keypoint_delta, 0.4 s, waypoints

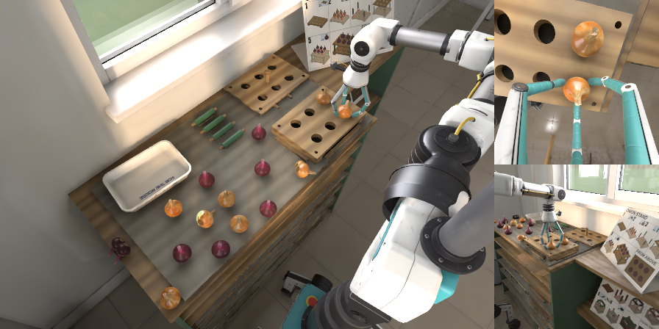R 347 903 841, 0 100 0, 90 0 44, 54, tips 0 -33 199, 29 16 200, -28 17 199. Base. Camera 969, -1 83 56, 100 1 0

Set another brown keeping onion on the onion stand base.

R493483493477501490520501511t500488500i510506499m490506500 B500500500
